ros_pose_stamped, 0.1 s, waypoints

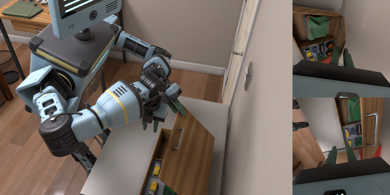R 456 -249 322, -3 1 -100, 100 -1 -3, 29. L 546 -96 269, 69 -26 -68, 70 1 71, 14. Base. Camera 642 -878 1096, -22 69 -69, 96 29 -2
right_pose: {position: {x: 0.4556, y: -0.2489, z: 0.3222}, orientation: {x: -0.710, y: -0.704, z: 0.007, w: 0.016}}
right_gripper: {position: 0.0289}
left_pose: {position: {x: 0.5455, y: -0.0963, z: 0.2686}, orientation: {x: 0.681, y: 0.613, z: 0.182, w: 0.358}}
left_gripper: {position: 0.0143}
base: {forward: 0.0000, left: 0.0000, turn_left: 0.000}

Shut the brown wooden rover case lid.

right_pose: {position: {x: 0.5226, y: -0.2457, z: 0.3085}, orientation: {x: -0.713, y: -0.701, z: 0.002, w: 0.015}}
left_pose: {position: {x: 0.5180, y: -0.0963, z: 0.2381}, orientation: {x: 0.682, y: 0.613, z: 0.182, w: 0.355}}
left_gripper: {position: 0.0141}
base: {forward: 0.0000, left: 0.0004, turn_left: 0.000}
